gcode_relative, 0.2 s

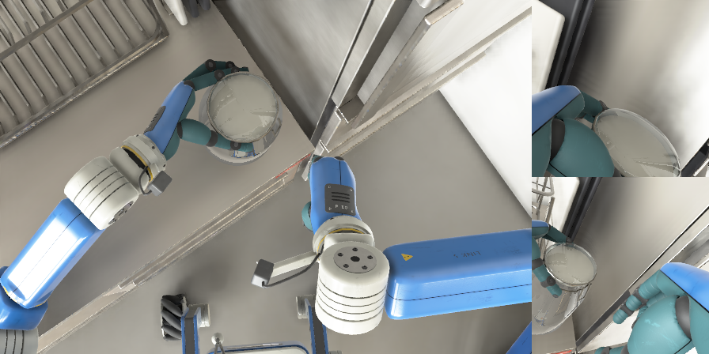R 455 -99 317, 3 14 -99, 97 -23 0, 19, tips 15 23 124, 15 70 126, 6 44 74. L 584 -19 231, 0 -91 -40, -100 -1 1, 88, tips 12 4 125, 20 -97 126, 4 -100 125. Camera 380 -28 1341, 10 -2 -100, -8 -100 1

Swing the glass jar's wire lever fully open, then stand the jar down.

T1 G91 G1 X18.3 Y20.6 Z-11.7 A0.4 B0.3 C-0.8 S18.9
T2 G91 G1 X-13.3 Y29.9 Z25.0 A0.0 B0.2 C4.8 S72.7
T2 M100 (thumb) 1.7 -0.1 0.3
T2 M100 (index) 0.3 -1.5 0.7
T2 M100 (middle) -0.4 1.3 0.6
